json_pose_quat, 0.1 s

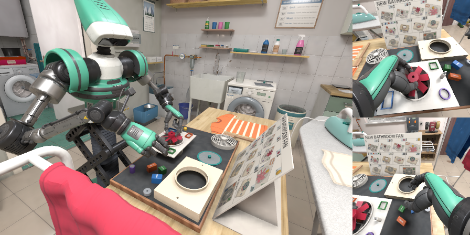R 524 -206 175, 11 63 -77, 99 -17 1, 43, tips 15 18 124, 24 76 126, 6 76 125, -10 40 66, -21 39 59. L 456 8 118, 10 -48 -87, -98 -21 1, 17, tips 15 -23 124, 15 -67 125, 6 -45 63, -10 -43 56, -22 -42 51. Base. Camera 813 -636 498, -43 82 -38, 87 48 5
{"right": {"position": [0.524, -0.206, 0.175], "rotation": [0.216, -0.719, -0.607, -0.262], "gripper": 0.043, "thumb": [0.015, 0.018, 0.124], "index": [0.024, 0.076, 0.126], "middle": [0.006, 0.076, 0.125], "ring": [-0.010, 0.040, 0.066], "little": [-0.021, 0.039, 0.059]}, "left": {"position": [0.456, 0.008, 0.118], "rotation": [0.163, 0.753, -0.607, 0.195], "gripper": 0.017, "thumb": [0.015, -0.023, 0.124], "index": [0.015, -0.067, 0.125], "middle": [0.006, -0.045, 0.063], "ring": [-0.010, -0.043, 0.056], "little": [-0.022, -0.042, 0.051]}, "base": [0.000, 0.000, 0.000]}

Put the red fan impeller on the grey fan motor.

{"right": {"index": [0.024, 0.075, 0.126], "middle": [0.006, 0.075, 0.125], "ring": [-0.010, 0.041, 0.065]}, "left": {"position": [0.457, 0.009, 0.116], "gripper": 0.003, "thumb": [0.015, -0.037, 0.121], "index": [0.017, -0.054, 0.122], "ring": [-0.010, -0.044, 0.056]}}
